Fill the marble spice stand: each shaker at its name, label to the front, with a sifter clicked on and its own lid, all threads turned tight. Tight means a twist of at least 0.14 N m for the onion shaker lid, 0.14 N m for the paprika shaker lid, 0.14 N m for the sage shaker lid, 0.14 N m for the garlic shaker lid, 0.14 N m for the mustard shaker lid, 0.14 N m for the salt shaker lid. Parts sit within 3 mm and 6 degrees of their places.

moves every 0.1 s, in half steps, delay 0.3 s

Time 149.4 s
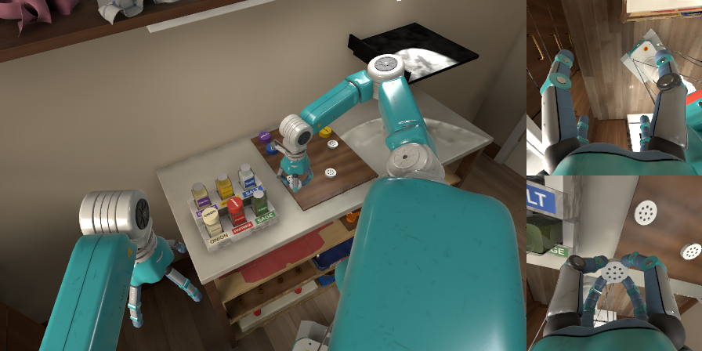C548 R513694417500600500600500504033t500479622i522500622m500525623r476500623e579626449 L447640314500600501537499593126t500573623i573500623m500427623r427500623e454598243

R383438495500406500500i484501493m499480491r519501491
R382444495500406500500i484501493m498480491r519501491
R386456493500412500500i484502493m498480491r519502491
R396470495500422500500i484502493m498480491r519502491
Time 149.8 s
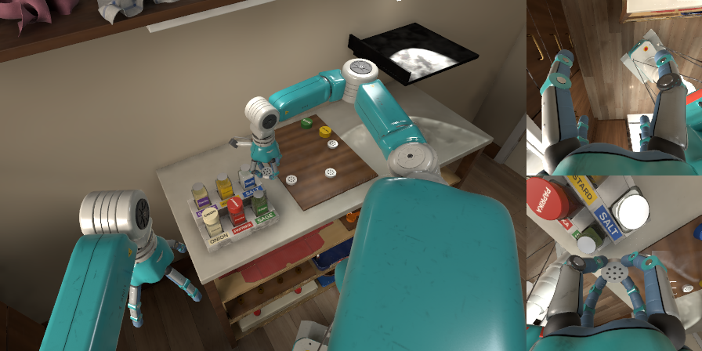C548 R488678416500600500570500572033t500479622i522500622m500525623r476500623e554627446 L447640314500600501537499593126t500573623i573500623m500427623r427500623e455598243

R416494496500440500500i484502493m498480491r519502492
R440514497500460502500i484502493m498480491r519502491
R467522501502480502500i484502493m498480491r519502491
R488518500i484502493m498480491r519502491
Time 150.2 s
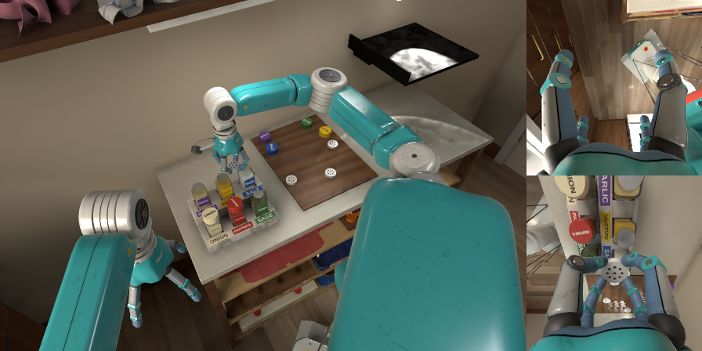C548 R465672414501600500520500598033t500479622i522500622m500525623r476500623e534628437 L447640314500600501537499593126t500573623i573500623m500427623r427500623e455597243

R498510500i484502493m498480491r519502491
R500504500i484502493m498480491r519502491
Ri484502493m498480491r519502491
Ri484502493m498480491r519502491
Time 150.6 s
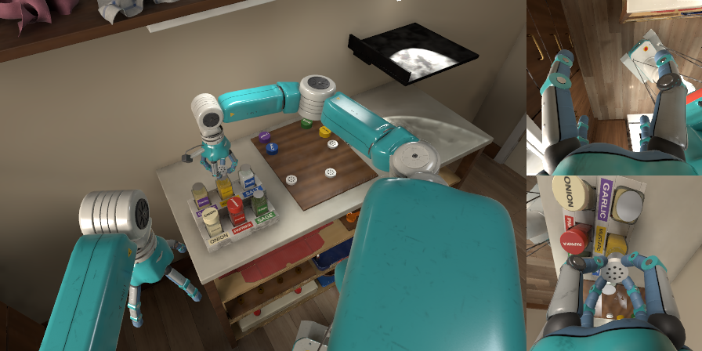C548 R461677414500600500511500599033t500479622i522500622m500525623r476500623e530630435 L447640314501600501537499593126t500573623i573500623m500427623r427500623e455597243

Ri484502493m498480491r519502491
Ri484502493m498480491r519502491
Ri484502493m498480491r519502491
Ri484502493m498480491r519502491
Ri484502493m497480491r519502491
Ri485502494m497480491r519502492
R502498498t500510496i485503494m497480491r519502492
R500506500i485503493m497480491r519502491
R500514502i484503493m497480491r519503491
R500520500i484503493m497480491r519503491
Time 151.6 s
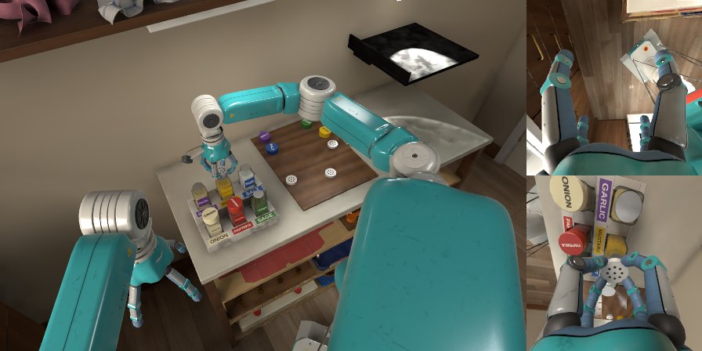C548 R461677414500600500512500599033t500479622i522500623m500525623r476500623e530630435 L447640314501600501537499593126t500573623i573500623m500427623r427500623e455597243

R502522498i484503493m497480491r519503491
R502520498i484503493m497480491r519503491
R502516500i485503493m497480491r519503491
Ri485503493m497480491r519503491
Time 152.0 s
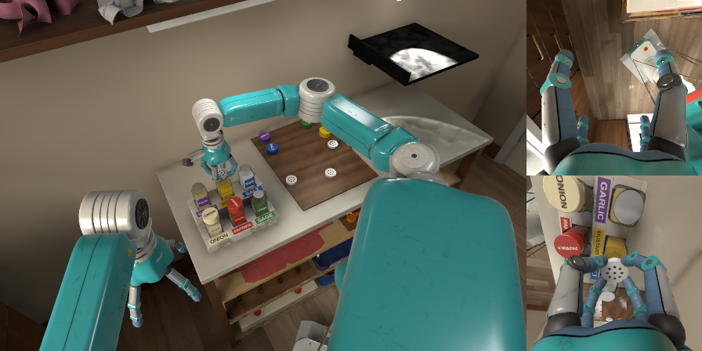C548 R460681414500600500512500599033t500479623i522500623m500525623r476500623e530632435 L447640314501600501537499593126t500573623i573500623m500427623r427500623e455597243

Ri485503493m497480491r519503491
Ri485503494m497480491r519503492
Ri485503494m497480491r519503492
R502500500t500514493i479503490m497474487r525503487
R502504500t500525485i465502477m498461473r538502474
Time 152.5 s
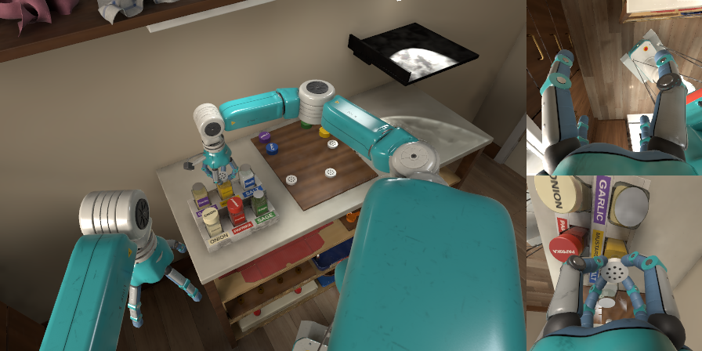C548 R460684414500600500512500599033t500479623i522500623m500525623r476500623e530633435 L447640314501600501537499593126t500573623i573500623m500427623r427500623e455597243

R502510500t500533476i457502463m498454459r545502460
R502512500i457502463m498454459r545502460
R502516500498500500500i458502464m498453459r546502459
R502520500t499530478i459502465m498454460r546502459
R504524501i459502465m498454460r545502461
R504528501t500531477i458500463m500454461r545500462
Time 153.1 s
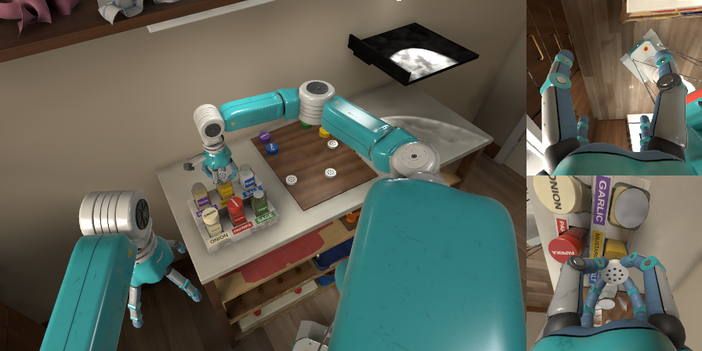C548 R460684414499600500512500599031t500481621i520500621m500525622r476500622e530634435 L447640313500600501537499593126t500573623i573500623m500427623r427500623e455597243

R504532501
R504536501
R504540501
R498500502500500500500
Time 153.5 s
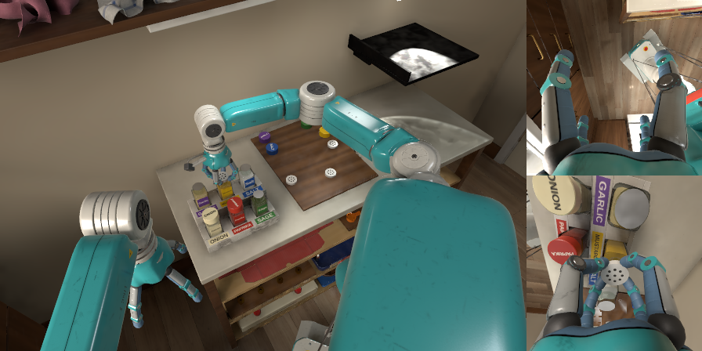C548 R460685414499600500512500599030t500481621i520500621m500525622r476500622e530634435 L447640313500600501537499593126t500573623i573500623m500427623r427500623e455597243

R502500502498500498500
hold
R504504501500500500500
hold
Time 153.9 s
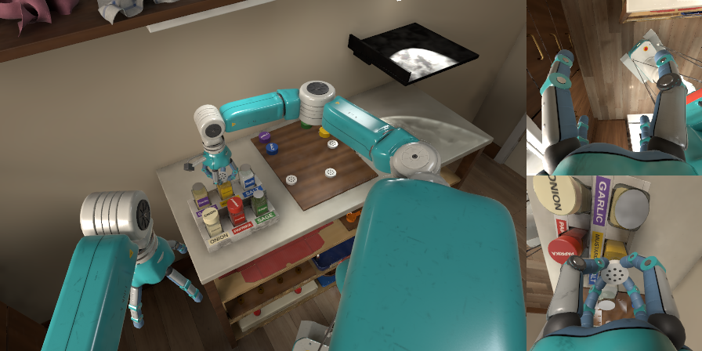C548 R460684414499600500512500599030t500481621i520500621m500525622r476500622e530634435 L447640314501600501537499593126t500573623i573500623m500427623r427500623e455598243

hold
R500498500
hold
hold
hold
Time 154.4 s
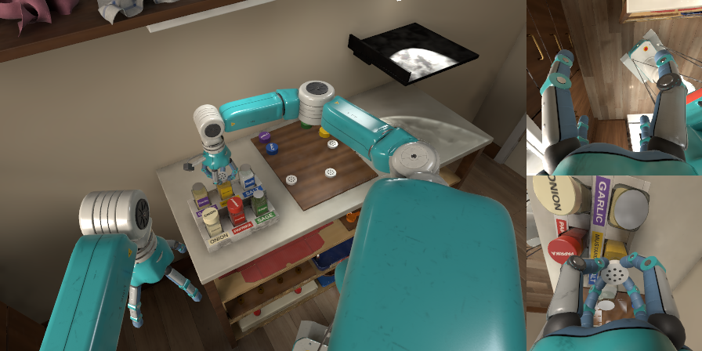C548 R460685414499600500511500599030t500481621i520500621m500525622r476500622e530634435 L447640314501600501537499593126t500573623i573500623m500427623r427500623e455597243

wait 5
R502498500500500500500t500522487i469500479m500465479r534500479
Rt500506498i491500497m500490497r510500497
Rt500499500i501500500m500501500r499500500
Rt500498500i502500500m500502500r498500500
Rt500498499i502500499m500502500r498500500
hold
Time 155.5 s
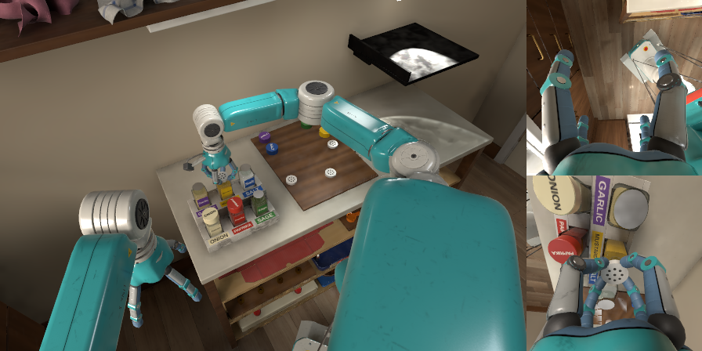C548 R460684414500600500512500599033t500480622i521500622m500526623r475500623e530634434 L447640314501600501537499593126t500573623i573500623m500427623r427500623e455597243

Rm500501500
hold
R502492498t500495501i506500501m500504500r496500500
R504482501t500493501i507500501m500503500
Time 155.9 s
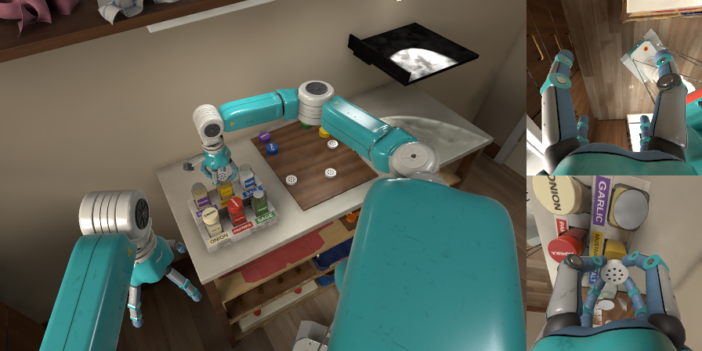C548 R460685414500600500512500599037t500477621i523500621m500528623r473500623e530634434 L447640314501600501537499593126t500573623i573500623m500427623r427500623e455597243

R508468503t500491501i509500501m500504500r494500500
R517454511t500491501i508500501m500505500r494500500
R527448520i506500501
R543460537498500500500t500496501i504500501
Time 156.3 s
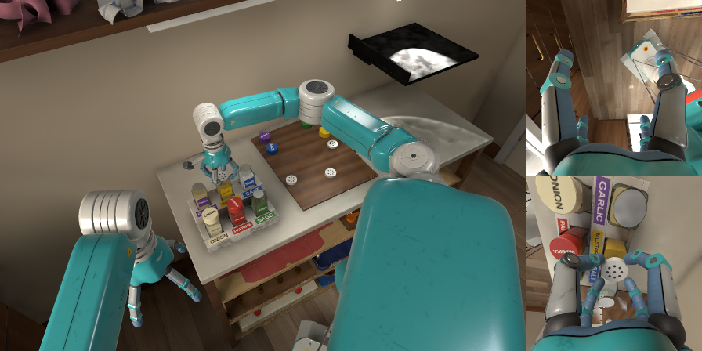C548 R460682415500600500512500599047t500471622i529500622m500532623r469500623e531632435 L447640314501600501537499593126t500573623i573500623m500427623r427500623e455597243

R559480551
R573502565
R582514575500502500500i501500500
R589526580
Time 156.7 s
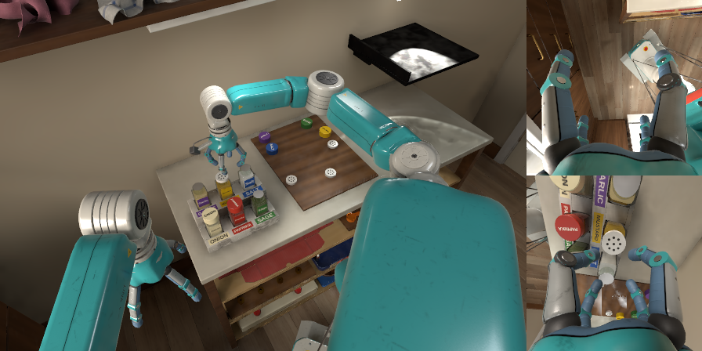C548 R469674422500600500512500599057t500465623i535500623m500535623r465500623e539628440 L447640314501600501537499593126t500573623i573500623m500427623r427500623e455597243

R591532580500502498500
R591534580
R589534580500502500500
R589536580
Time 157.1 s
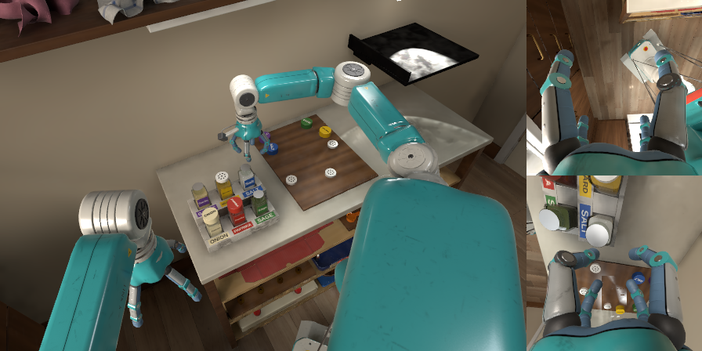C548 R485678437500600500513500599058t500465623i535500623m500536623r464500623e554628446 L447640314501600501537499593126t500573623i573500623m500427623r427500623e455597243

R591536582500502500500
R591536582
R591534582500502500500
R589536580
